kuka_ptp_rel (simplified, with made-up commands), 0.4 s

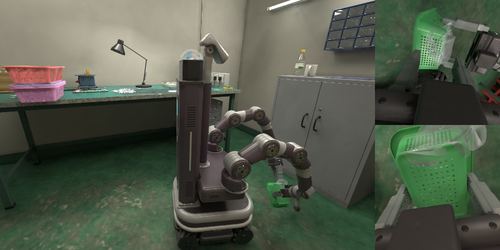R joints -2 55 40 63 71 49 -150, 479 -16 183, 0 72 -70, 100 0 -1, 91. L joints -1 46 21 86 56 42 -47, 485 55 263, -1 -56 -83, 1 -83 56, 54. Torso joints 111. Base. Camera -261 -845 963, 12 94 -32, 99 -13 2

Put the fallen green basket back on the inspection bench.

R: GRIP(86.0)
L: PTP_REL {A1 -0.76, A2 1.29, A3 0.40, A4 -1.03, A5 1.11, A6 -0.65, A7 -0.58}
